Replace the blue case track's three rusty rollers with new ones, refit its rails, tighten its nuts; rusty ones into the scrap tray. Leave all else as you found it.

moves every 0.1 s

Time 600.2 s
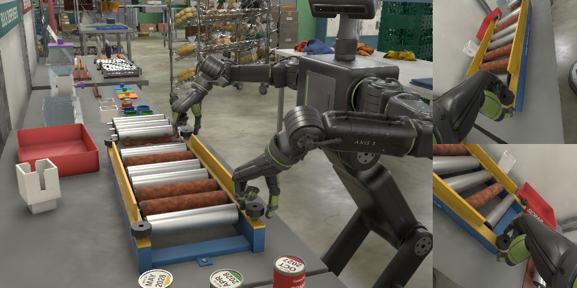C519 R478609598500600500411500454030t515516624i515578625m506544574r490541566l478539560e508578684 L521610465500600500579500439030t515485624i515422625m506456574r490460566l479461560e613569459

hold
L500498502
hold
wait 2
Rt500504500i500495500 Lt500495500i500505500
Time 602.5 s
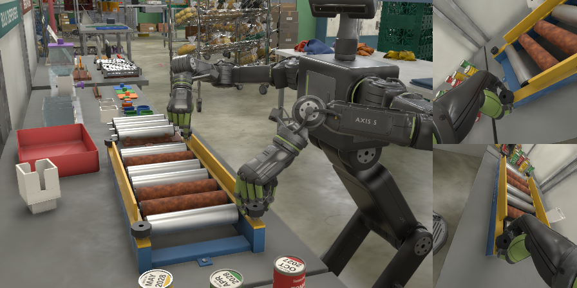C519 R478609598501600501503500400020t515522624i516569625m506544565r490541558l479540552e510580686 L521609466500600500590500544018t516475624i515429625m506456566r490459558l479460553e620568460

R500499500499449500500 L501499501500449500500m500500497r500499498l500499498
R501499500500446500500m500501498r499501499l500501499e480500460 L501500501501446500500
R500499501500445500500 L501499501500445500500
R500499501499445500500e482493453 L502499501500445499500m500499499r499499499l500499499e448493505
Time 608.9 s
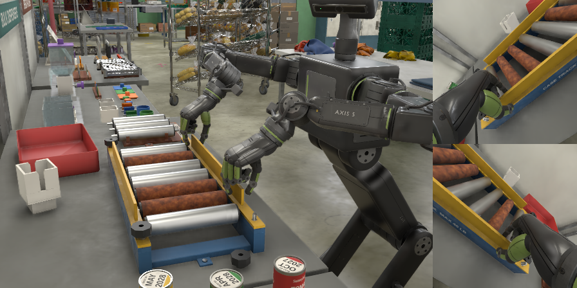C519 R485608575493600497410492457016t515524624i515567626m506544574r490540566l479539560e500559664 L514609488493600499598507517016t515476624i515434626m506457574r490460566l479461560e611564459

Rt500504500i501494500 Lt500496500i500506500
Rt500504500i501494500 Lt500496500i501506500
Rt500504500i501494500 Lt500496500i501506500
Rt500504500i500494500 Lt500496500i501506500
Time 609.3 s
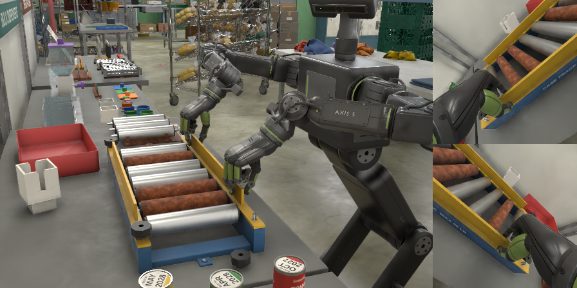C519 R485608575493600497410492457009t515528624i516559626m506544574r490540566l479539560e500559664 L514609488493600499598507517008t515472624i516441626m506457574r490460566l479461560e611564459

Rt500505500i500494500 Lt499496500i500506500
Rt500505500i501494500 Lt499495500i500506500
Rt500505500i501494499 Lt500495500i501506499
Rt500505500 Lt500495500i500501499
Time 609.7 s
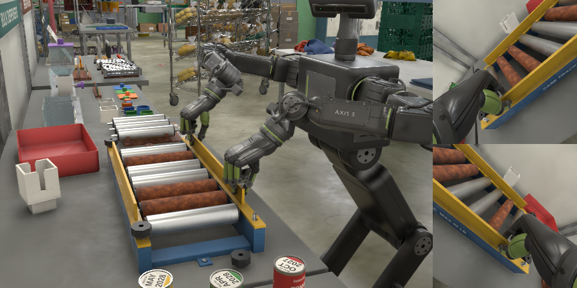C519 R485608575493600497410492457000t515533625i517553626m506544574r490540566l479539560e500559664 L514609488493600499598507517000t515466624i516446626m506457574r490460566l479461560e611564459

Rt500501500 Lt500495500
Rt501513496i502486495m500500499r500500499l500500499 Lt501496499i501506498
Rt503528487i506471485m500500497r500500497l500500497 Lt502481493i504524491m500500498r500500498l500500498
Rt505540477i509460473l501500497 Lt504468483i508537479m500500497r500500497
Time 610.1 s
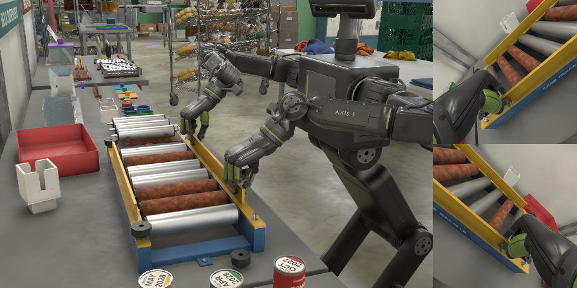C519 R485609575493600497410493457000t516536624i517551625m506544572r490540564l479539558e500559664 L514609488493600499598507517000t515464624i517447626m506457573r490460565l479461559e611564459

Rt505539478m500500497r500500497 Lt505461478i509542472m500500497l501500497
R501497501t505539478i509460473m500500497r500500497l501501497 L501496502m500500497r500500497
R501491501m500500497 L501490502t505461478i509541473m500500497r500500497l501499497
R501484501m500500497r500500497 L501484502i509542472m500500497
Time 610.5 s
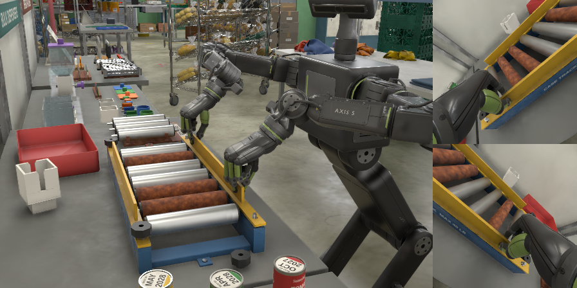C519 R485607575493600497410492457000t516537623i517552626m506544569r490540561l479540555e500559664 L514608488493600499598507517000t515463624i516447626m506456569r490460561l479460555e611564460

R501478501m500500497r500500497l500500498 L502477502m500500497r500500497l500500498
R508479504 L508478505i510543471m500500497l500500498
R525486509t505537479m500500497r500501497l500500498 L524487511t505463479m500500497r500499497l500500498
R535501512 L535501513
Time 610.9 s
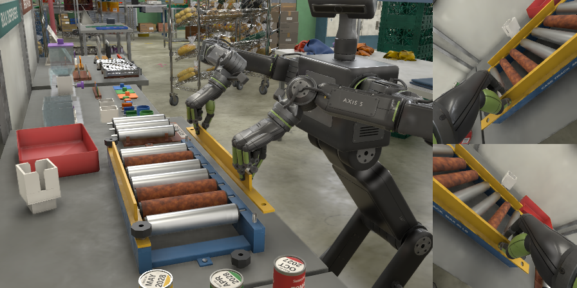C519 R491601577493600497410492457000t516537623i517552626m506544566r490541558l479540553e501555665 L520602490493600499598507517000t515462624i516447626m506456566r490460558l479460553e615564460

R531519510m500500497l500501498e499505501 L531519512m500500497r500499498l500499498
R520533507e497514498 L519533508
R508541504i510459472m500501498r499501499e496521498 L507540504
R502539501e496522497 L500537502m500499499r499499499l500499499
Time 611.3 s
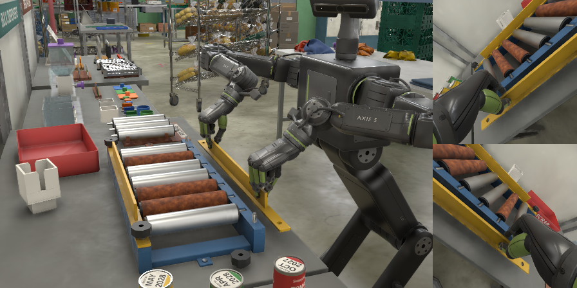C519 R498615579493600497410492457000t516537623i517552626m506544563r490541556l478541551e500560665 L527616492493600499598507517000t515462624i516447626m506456563r490459557l478459551e623568460

R501527501 L499526502
R502515501r500502499l500501500 L501515502
R502509502 L503509503m500499500r500498499
R502506501 L502505503
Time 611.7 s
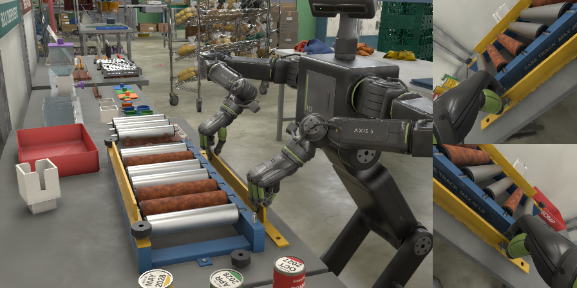C519 R498622579493600497410493457000t516537623i517552626m506545563r490543556l478542551e499566664 L527623492493600499598507517000t515462624i516447626m506455563r490457556l478458551e622569460

R501502501 L500501502
hold
hold
hold
Rt502524490i505473486 Lt503476490i506528486
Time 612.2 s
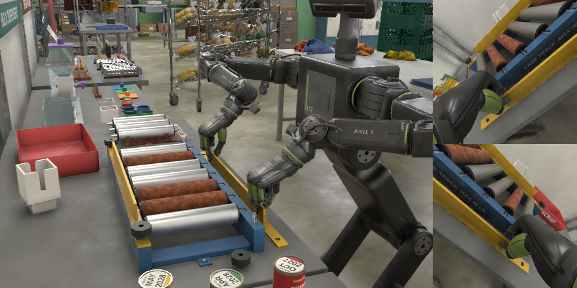C519 R498623579493600497410492457000t516537623i517552626m506545563r490543556l478542551e499566664 L527624492493600499598508517000t515462624i516447626m506455563r490457556l478458551e622569460

Rt500504499i501495499 Lt500496499i501505499
R501497501t500498500i500502500 L501497502t500502500i500498500
R501495501t500497500i499504500 L501495501t500503500i499496500
R501487501t500494499i498511499m500500502r500499501l500499501 L501488501t500507499i498490499m500501502r500501501l500501501
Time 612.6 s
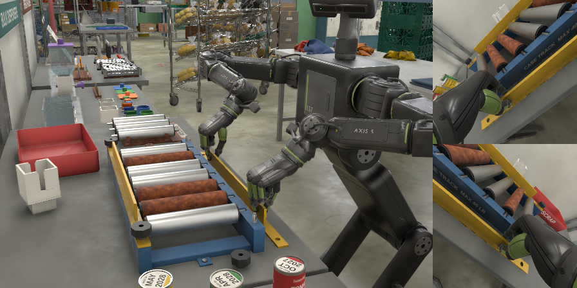C519 R498622579493600497410492457001t515534624i516554626m506545563r490543556l478542551e499566664 L527623492493600499598507517001t515466624i516445626m506455563r490457556l478458551e622569460

R501477501t500490500i498514499r500499502l500500503 L501479501t500510500i498486499m500499504r500501502
R500465502t500493500i499510499m500499507r500498506l500499504e503479503 L501468501t500507500i499490499m500500505r500502506l501502505
R499455502t500498501i500504500m500499504r500499504l501497504e505472504 L500458501t500502501i500496500m500503505r500501504l501501504
R495451504m500499507r500498507l501498505e507473508 L500453500m500502506r500502507
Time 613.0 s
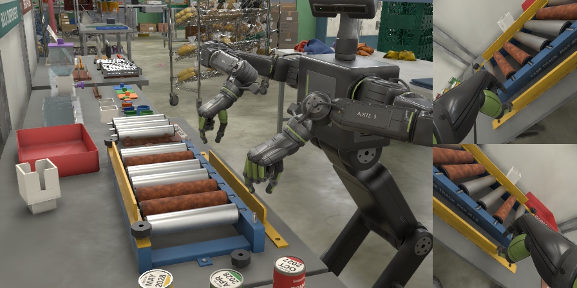C519 R498606579493600496410492457014t515526624i515567625m506544568r490541561l478540555e501558665 L527608492492600499598508517013t515473624i515434625m506457569r490459561l479460555e623567460

R489456508500500499500m500500505r500499505l500500503e509478513 L498454497500502500500t500498500m500500504r500501505l500500505
R475472516501499498500m500500505l500500503e510492523 L490468487500513498500m500499504
R461489522501498497500t500501500r500500502 L482483477499525497500r500500502l501501503
R454498526501498497500m500500502 L477493469499531497500e486494499
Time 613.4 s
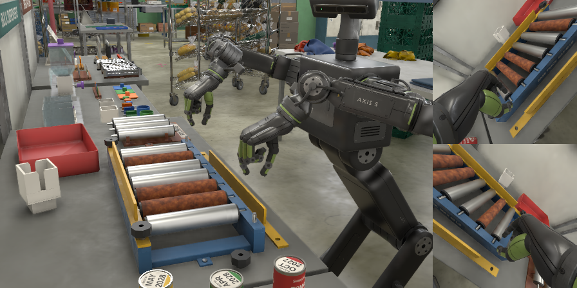C519 R486596586496600498411496455012t515528624i515566625m506543573r490540566l478539559e505554674 L522597485495600500600505492011t515472624i515434625m506456573r490460566l479461559e620565460

R454499526501498498500l501500501 L476496466499532497500m500500501
R457499526501498498500 L476496466498532497500
R461498524501498498500 L479497469498530498500
R469498519501498499500 L484497477499524499500
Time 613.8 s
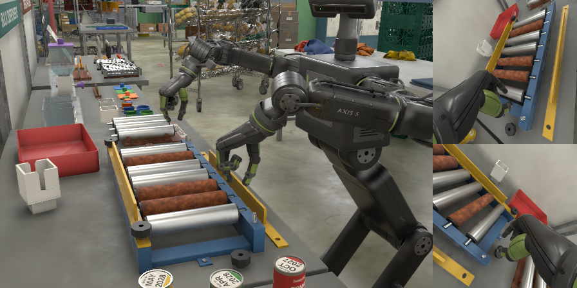C519 R467596597500600499412500453012t515528624i515566625m506543574r490540566l479539560e508558683 L511596471499600500586501450011t515472624i515434625m506456574r490460566l479461559e607562460

R479498513 L490497486500516499500
R491498507500500500500 L496498493499508500500
R499499503
hold
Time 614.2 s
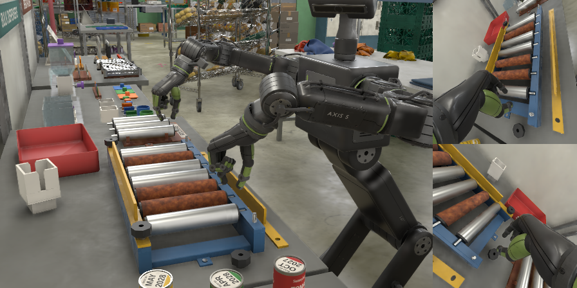C519 R463596599500600500412500452012t515528624i515566625m506543574r490540566l479539560e509558684 L509595468500600500580500440011t515472624i515434625m506456574r490460566l479461559e600561461

R501499501
hold
hold
L500499500
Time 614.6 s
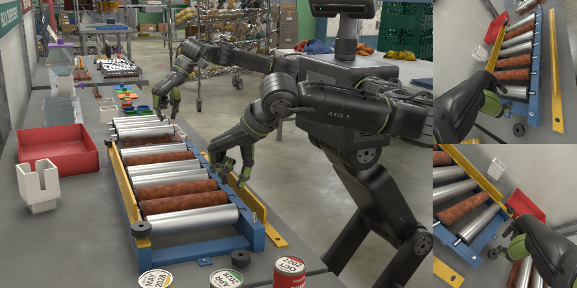C519 R463596599500600500412500452012t515528624i515566625m506543574r490540566l479539560e509558684 L509596468500600500581500441011t515472624i515434625m506456574r490460566l479461559e600561461

R501499500 L500500500
R501499500
hold
hold
B503501500
